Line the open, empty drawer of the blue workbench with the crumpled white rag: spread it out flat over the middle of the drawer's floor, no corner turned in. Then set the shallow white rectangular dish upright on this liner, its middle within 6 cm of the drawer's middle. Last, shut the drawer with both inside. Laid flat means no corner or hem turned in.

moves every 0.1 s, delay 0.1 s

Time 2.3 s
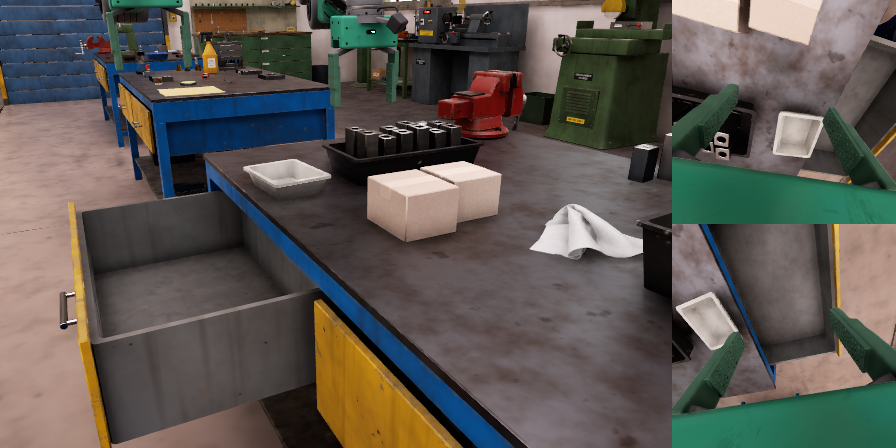C520 R421516496500600500410500456104e382485576 L512533502500600500410500456104e496490593

hold
B500500495
B500500484
B500500468
B500500452
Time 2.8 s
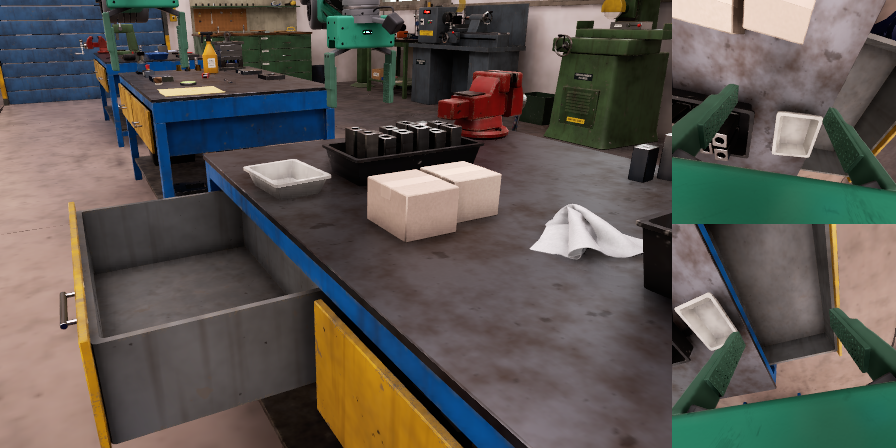C520 R416516497500600500408500460104e381485578 L508533499500600500408500460104e496490591

B500500440
B500500433
B500500428
B500500428
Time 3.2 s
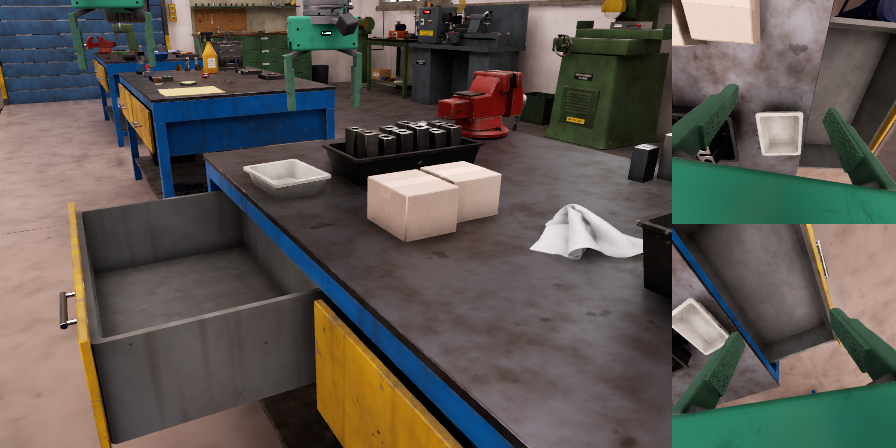C520 R398516503500600500402500478104e379485589 L489533487500600500402500478104e494490580

B500500432
B500500441
B500500454
B500500469
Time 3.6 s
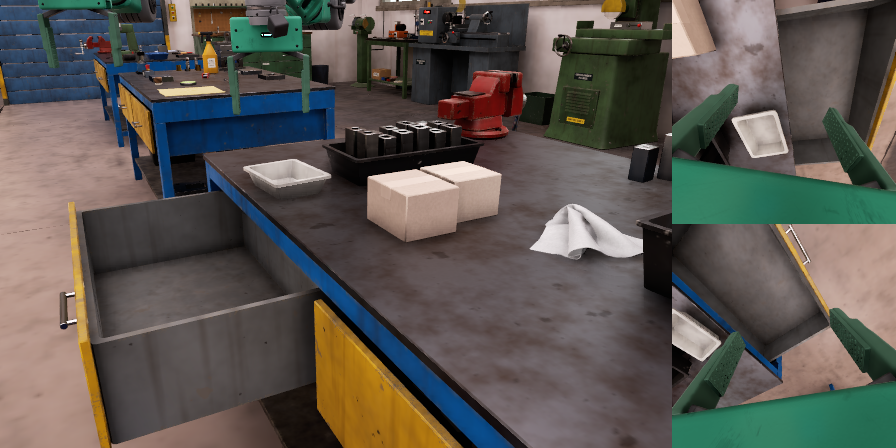C520 R382516511500600500400500496104e379485600 L469533480500600500400500495104e490490570

B500500485
hold
hold
hold
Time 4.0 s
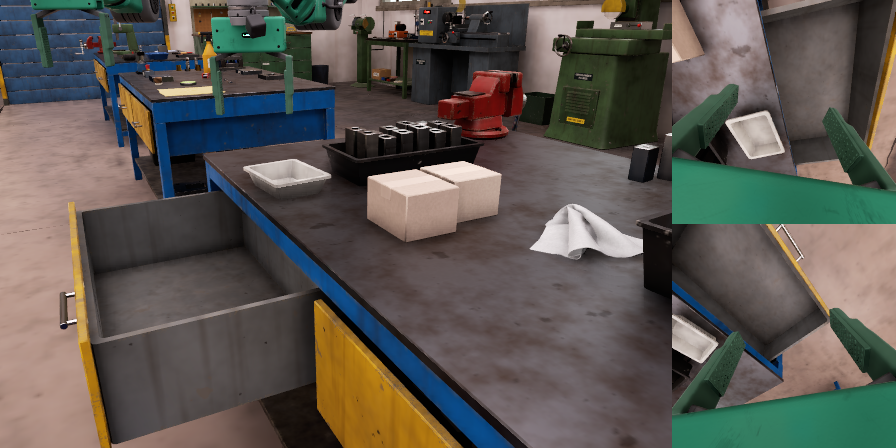C520 R380516512500600500400500498104e379485601 L466533479500600500400500498104e490490569

hold
L506500498
L514500496500500500493
L525500493500499500500
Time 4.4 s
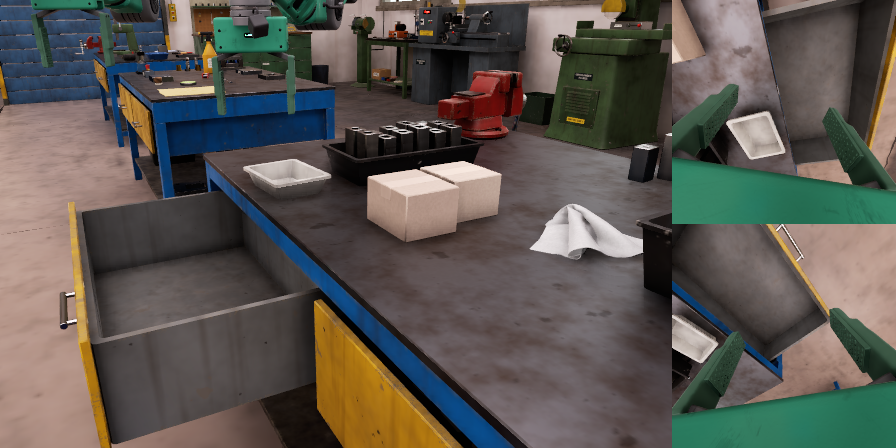C520 R380516512500600500400500498104e379485601 L468533479500600500400500498104e490490569

L535501491499499500487
L546501488499498500500
L553501487499498500487
L557501485499498500500
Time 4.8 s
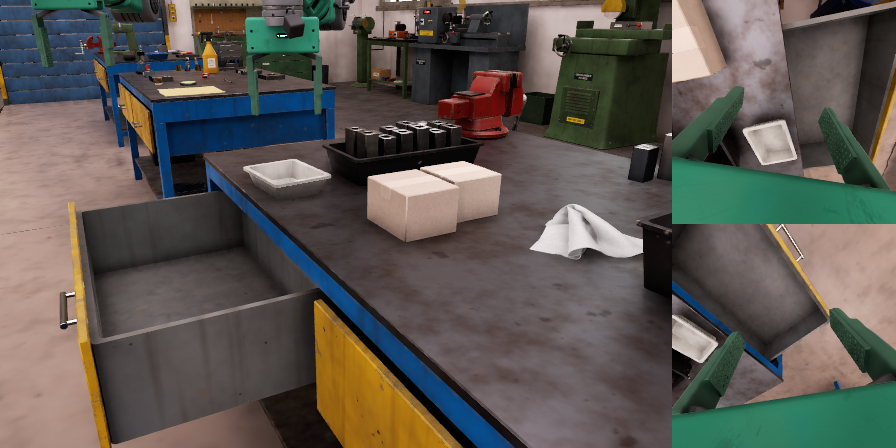C520 R380516513500600500400500498104e379485601 L485534474500600499400500496086e494490567

L558501485499498499490
L558501485499498499500e514495488
L558500484499498499491e515493487
L558501484e516493486
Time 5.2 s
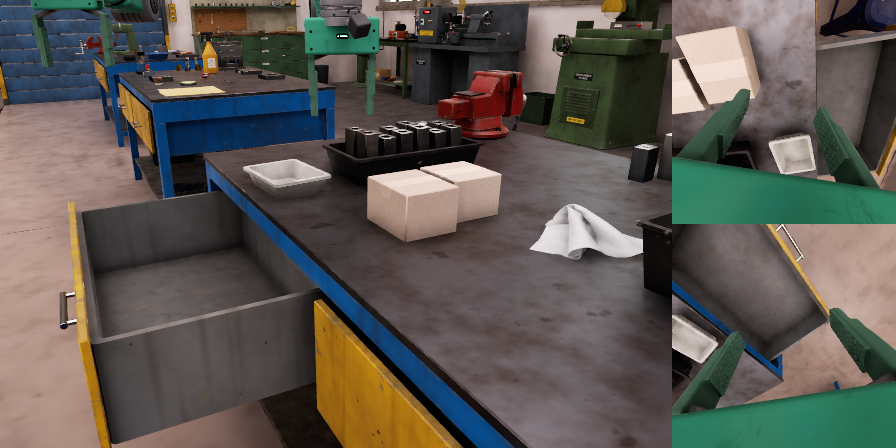C520 R380516512500600500400500498104e379485601 L508534468500600498400500493072e500488562

L557500484498498499491e518493484
L558501485e519492484
L557500485498498500491
L557501485
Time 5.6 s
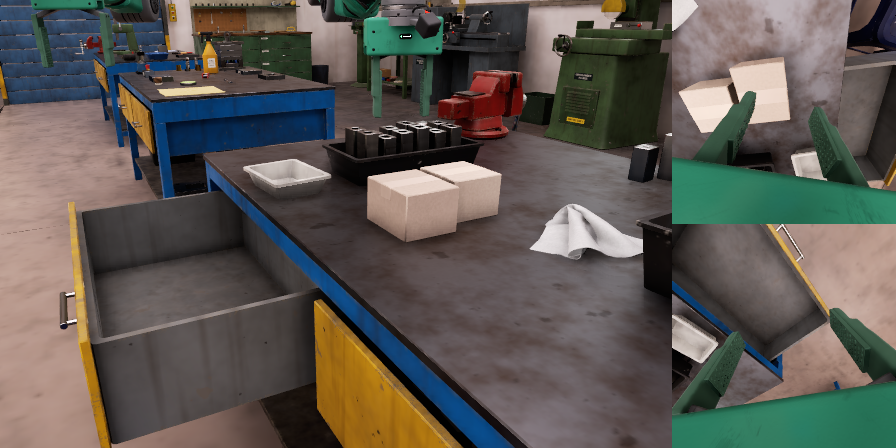C520 R380516512500600500400500498104e379485601 L531535462500600497400500491058e507485555

L558500484498498499491
L558501485498498499500
L557501485498498499491
L557501485
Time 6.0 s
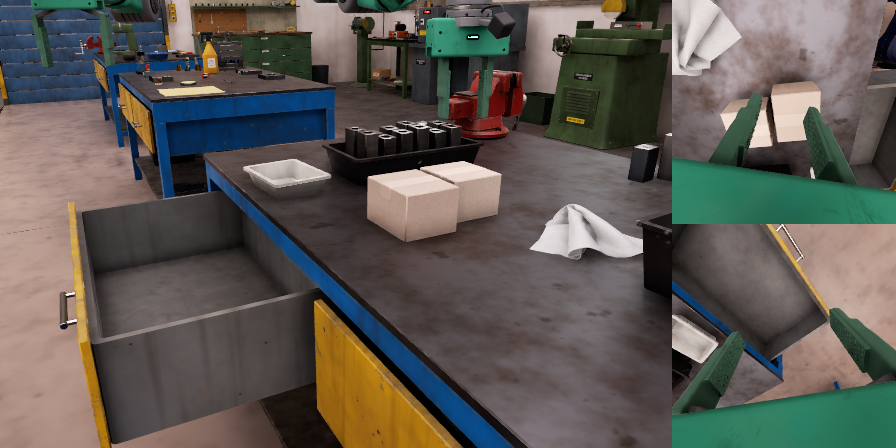C520 R380516512500600500400500498104e379485601 L554535456500600495401500489045e517480546

L556500484499498499493
L550500486499498500500
L543500488498498500500
L531500491
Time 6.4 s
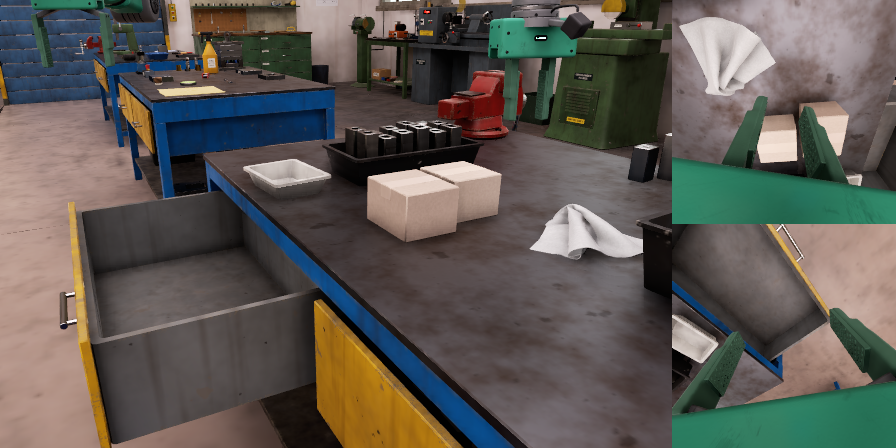C520 R380516512500600500400500498104e379485601 L574535451500600494401499486038e529471538

L520501494
L509500496
L503500499500500499497
hold
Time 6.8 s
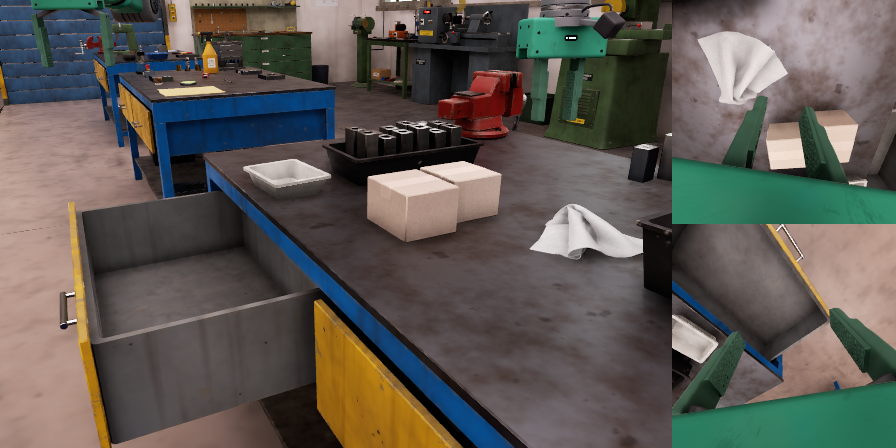C520 R380516512500600500400500498104e379485601 L579535449500600493401499486038e532467535

hold
hold
L500500499
hold
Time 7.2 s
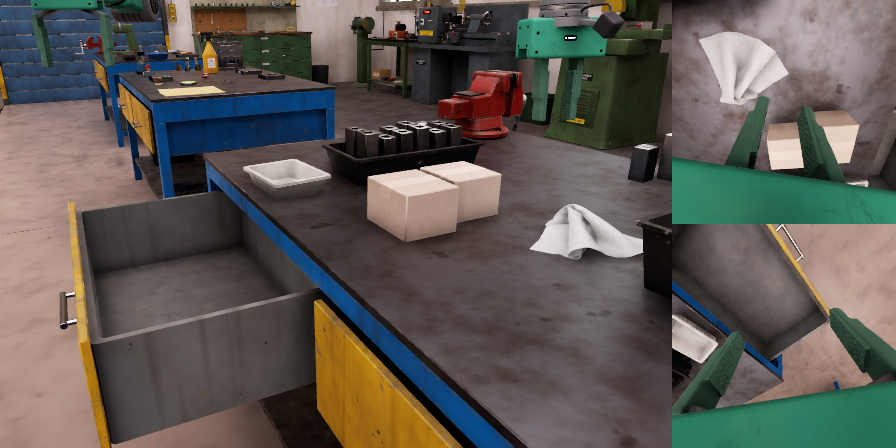C520 R380516512500600500400500498104e379485601 L579535449501600493401500486035e532468536

hold
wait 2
R500503500e500503500 L500503500e500500501
R500508500e500509500 L500508500e500506501
R500515500e500515500 L500515501e500513501
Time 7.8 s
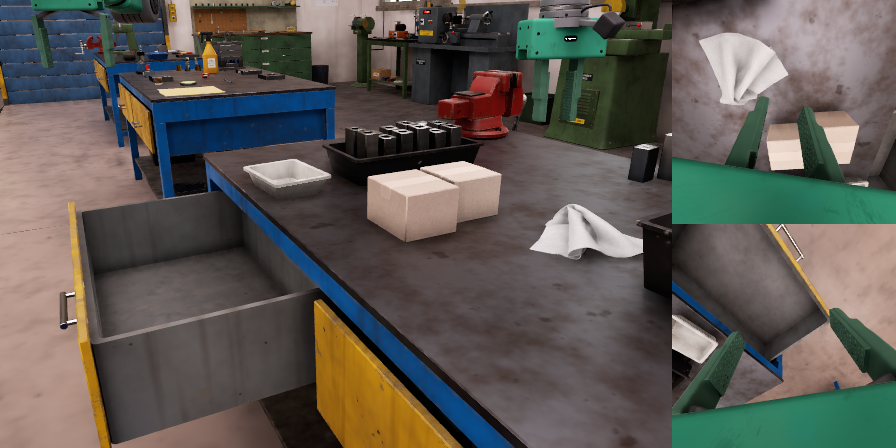C520 R380517512500600500400500498104e379485601 L579536449501600493401500486035e532467535

R500521500e500520500 L500521501e500519500
R500526500e500523501 L500526500e500521500
R500526500e500524501 L500526500e500523500
R500523500e500523500 L500523500e500523500
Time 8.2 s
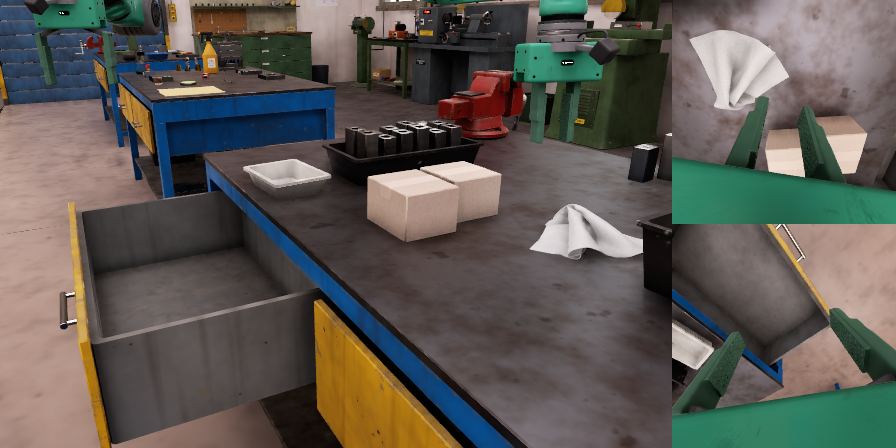C520 R380527512500600500400500498104e379495602 L579546449501600493401500486035e532476535

R500521500e500522500 L500521500e500523501
R500522500e500523500 L500522499e500523500
R500525500e500525500 L500525500e500524500
R500524500e500525500 L500524500e500524500
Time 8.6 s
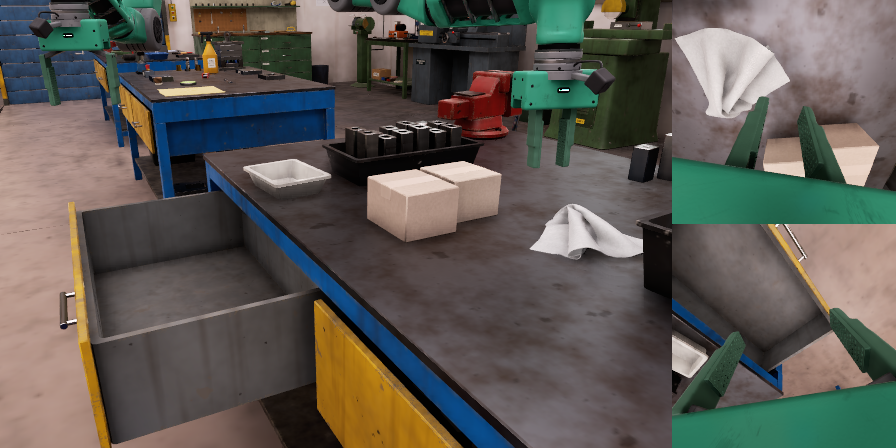C520 R380535512500600500400500498104e379502601 L579554449501600493401500486035e532483535

R500524500e500524500 L500524500e500524501
R500523500e500523500 L500523500e500524500
R500523500e500523500 L500523500e500523500
R500523500e500523500 L500523500e500523500
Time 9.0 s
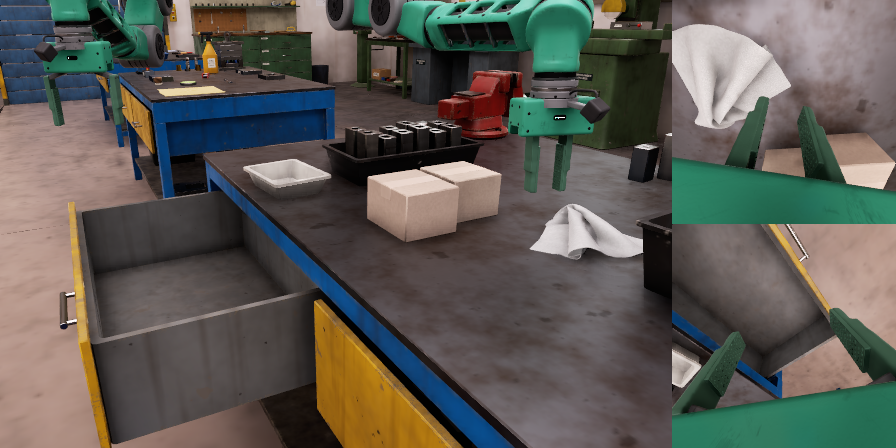C520 R380545512500600500400500498104e379514601 L579564449501600493401500486035e532495535

R500522500e500522500 L500522500e500523500
R500521500e500522500 L500521500e500522500
R500521500e500522500 L500521500e500522500
R500522500e500522500 L500522500e500522500
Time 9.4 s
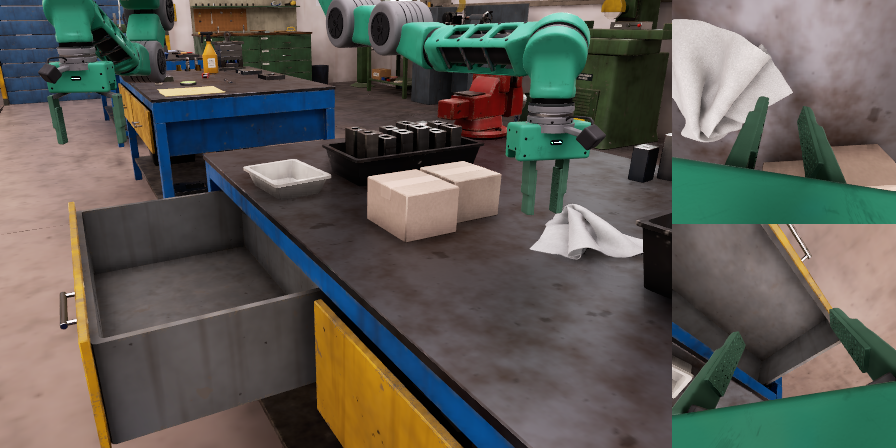C520 R380554512500600500400500498104e379523601 L579573449501600493401500486035e532504535

R500522500e500521500 L500522500e500522500
R500519500e500520500 L500520500e500521500
R500514500e500516500 L500514500e501519500
R500507500e501509499 Le501511500
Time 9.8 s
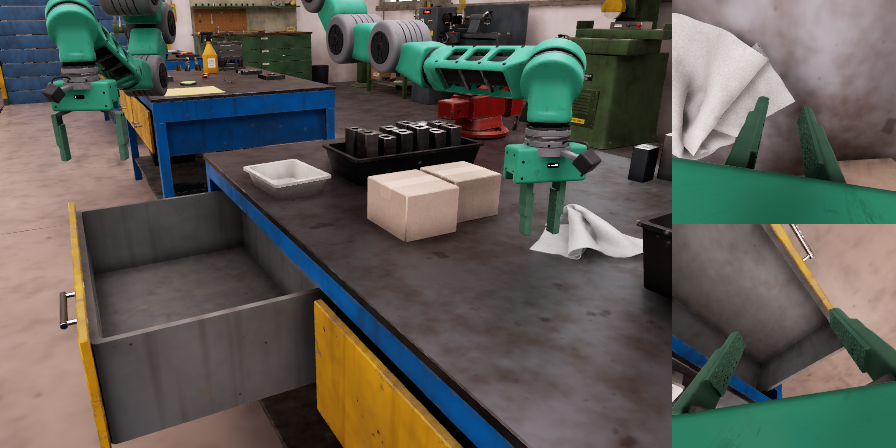C520 R380561512500600500400500498104e379529601 L579580449501600493401500486035e532510535

L500502500
hold
hold
hold
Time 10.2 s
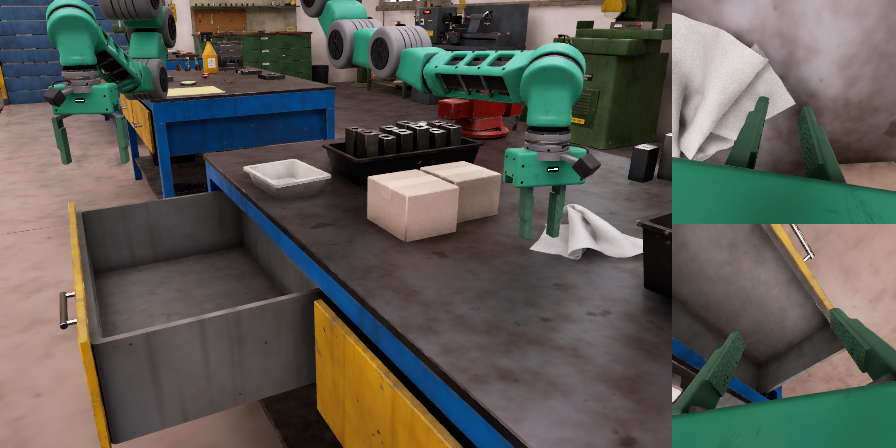C520 R380562512500600500400500498104e379531601 L579581449501600493401500486035e532513535

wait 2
L502502499
L503504499
L504505499
L504505498
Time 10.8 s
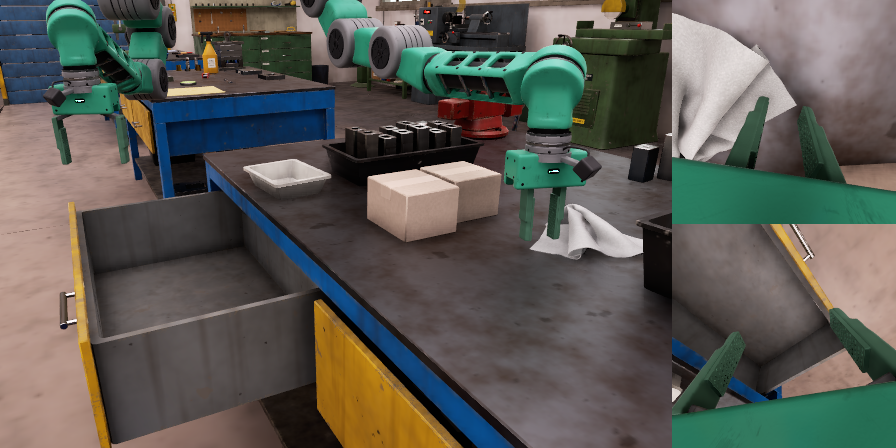C520 R380562512500600500400500498104e379531601 L580582449501600493401500486035e532512535

L504505498
L503505499
L502505500
L500507500
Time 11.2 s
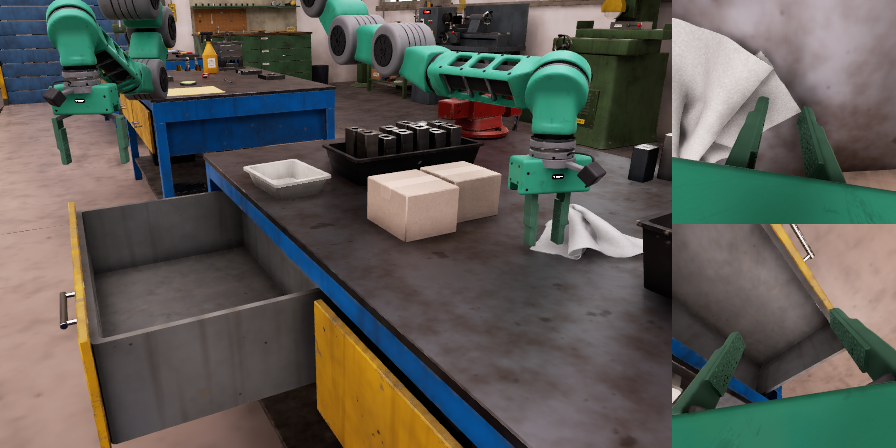C520 R380562512500600500400500498104e379531601 L581584448501600493401500486035e533512534

L499507500
L500506499
L500500500
hold
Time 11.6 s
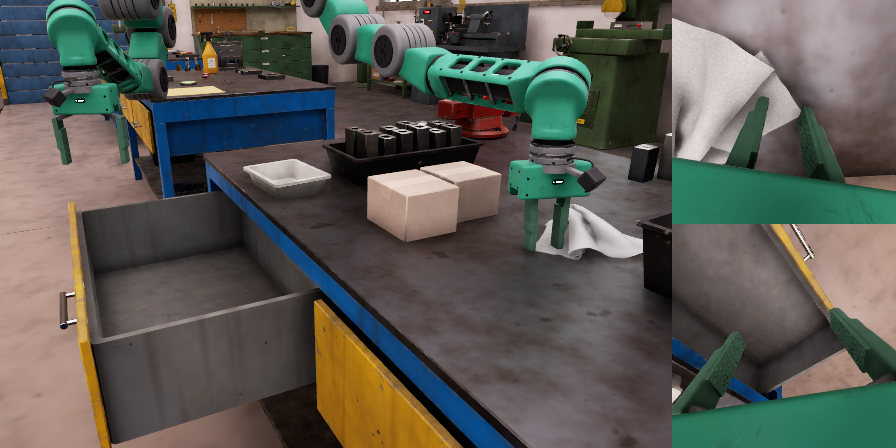C520 R380562512500600500400500498104e379531601 L582586448501600493401500486035e533512534

hold
hold
hold
hold
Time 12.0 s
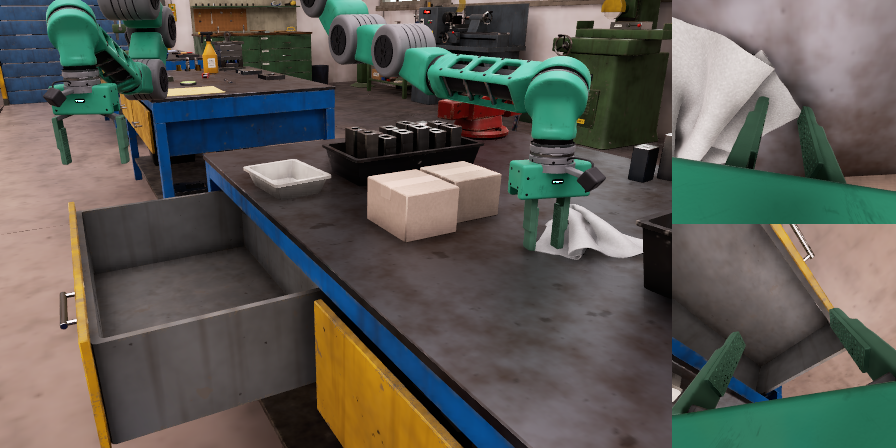C520 R380562512500600500400500498104e379531601 L581586448501600493401500486035e533512534

L500501500
L500503500500500500490
L500504500500500500490
L499505501500500500490
L499506501
hold
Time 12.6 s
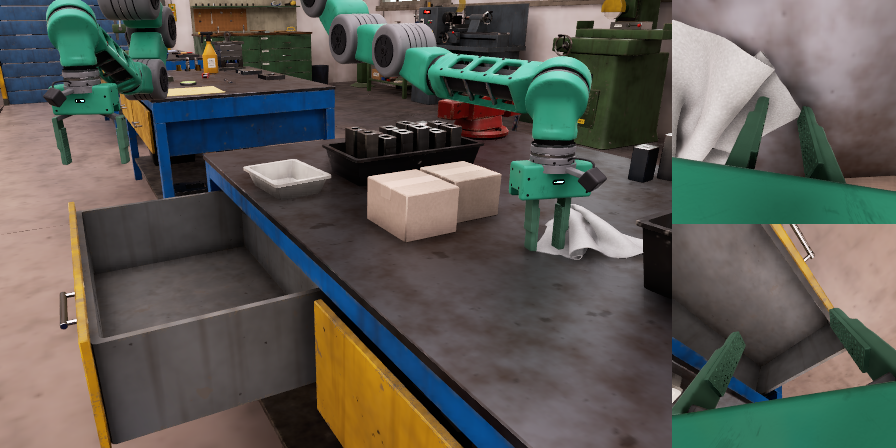C520 R380562512500600500400500498104e379531601 L582586448502600493401501486034e533512534

L498506501500500501490
L498507502500500501490
L498506502500499501490
L498505502500499501493
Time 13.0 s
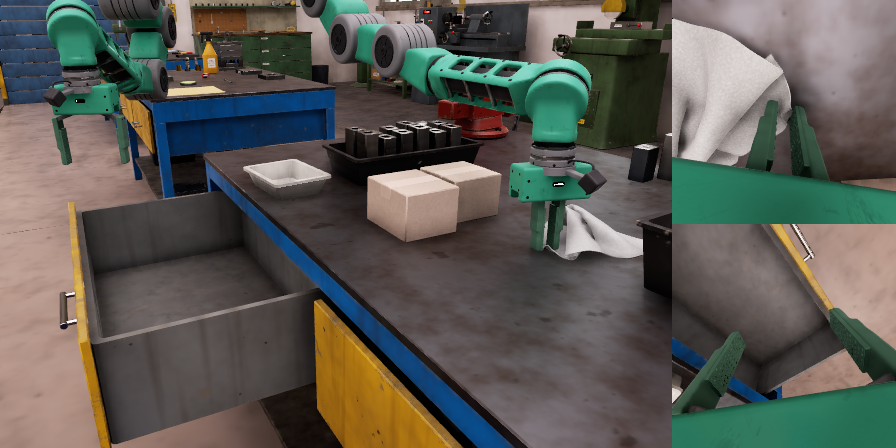C520 R380562512500600500400500498104e379531601 L582587448502600493401501486014e533512534

L498504501500500500495
hold
hold
hold
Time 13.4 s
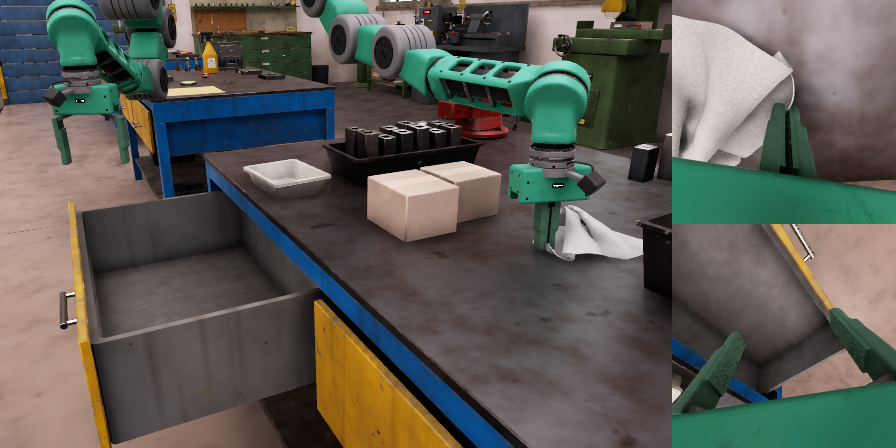C520 R380562512500600500400500498104e379531601 L582587448502600493401501486002e533513534

R501499498499499500500 L498500501
R503498496499498499496 L497497500
R505497493498496499500e500505495 L495492499
R508496490497494498491 L495486497
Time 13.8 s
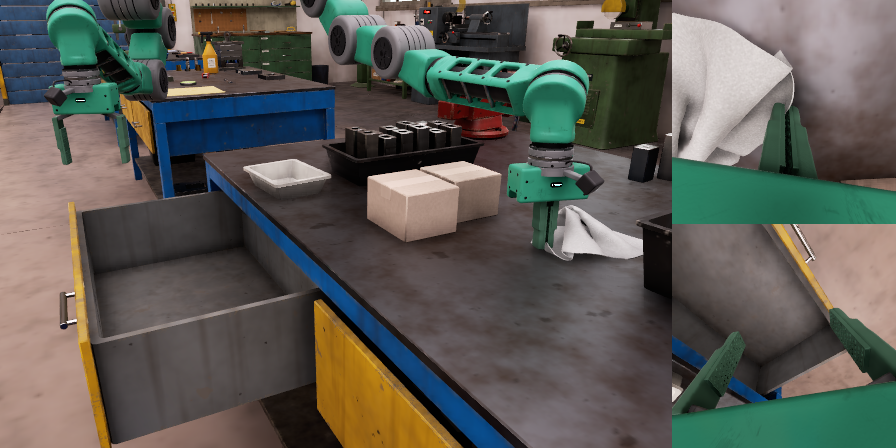C520 R381562511501600499400501496104e379532600 L581586448501600493401500486002e533513534

R511495486496492498500 L494481497
R513493484495491497487 L494476497
R515492481494489497500 L492472496
R517491478493487496490 L490470495
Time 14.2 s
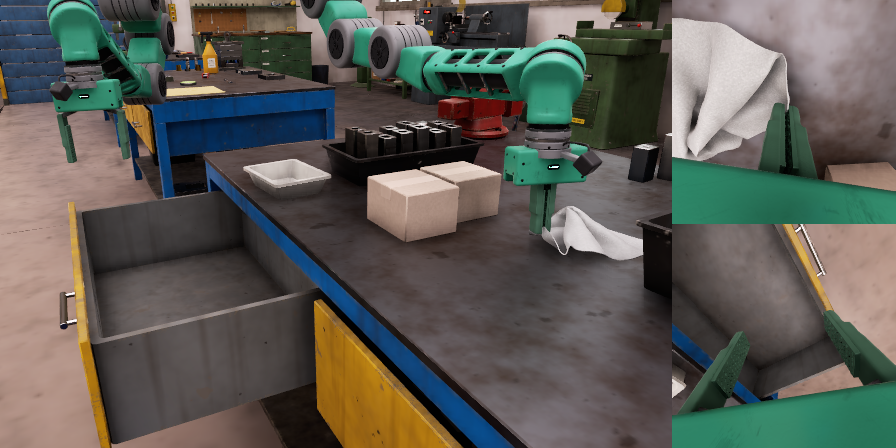C520 R385560506504600494401503485088e379534597 L579579447502600493401501486002e532513534

R520490475493485496500 L486466494
R522489472492484496487 L482462493e493483496
R523487470491483495500 L478459491e492480496
R525487470490482494487 L475459490e491480495
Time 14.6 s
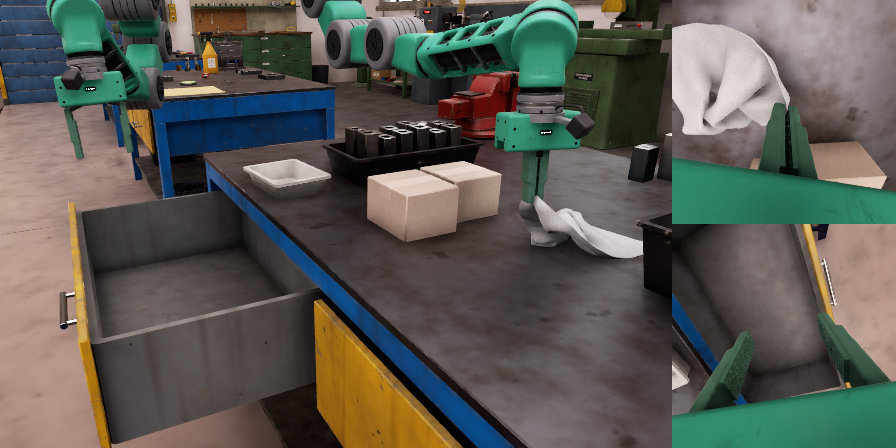C520 R395555494513598484408506462071e379536588 L572562444502600492401501486002e528506533

R525487470490482494500 L472461490e490483494
R525487470490482495487e501503487 L470460490e489483493
R524486470490482495500 L466460489
R524487472491483495489 L463461488
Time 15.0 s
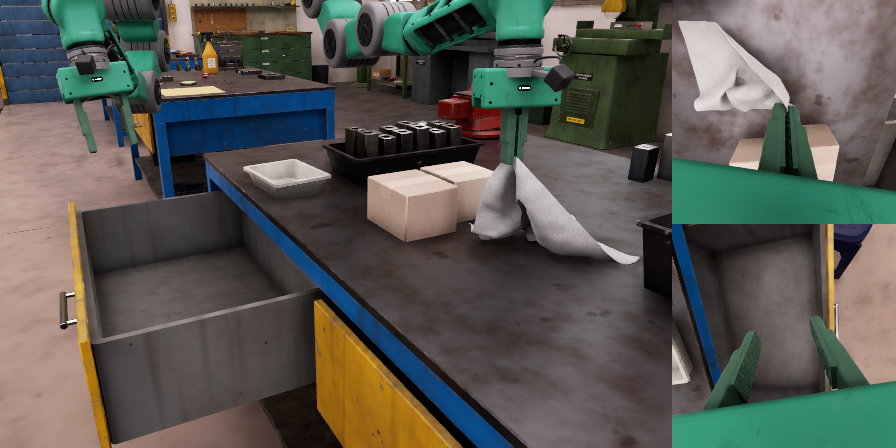C520 R405550482525594476421505439053e380536580 L560546440502600492401501486002e523500531

R522488474492484495500 L460464488
R520489477493486496494 L459465488e484485489
R518491480493488496500e502499488 L456467488e483486489
R515492483494490497496 L454469489
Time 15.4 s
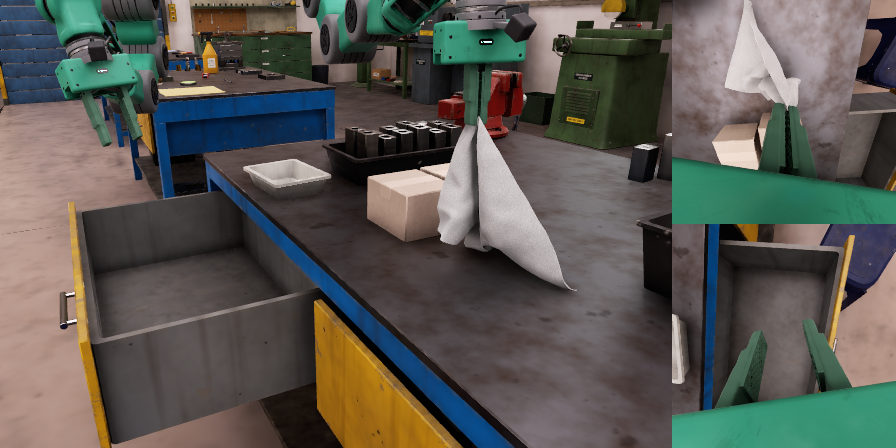C520 R412546474534590474433503425043e381535573 L546534436502600493401501486002e519495529

R511493487495492497500 L453469491
R509495489496493498500 L451472493
R507496492497495498500 L450474494
R505497495498496499500 L450476496
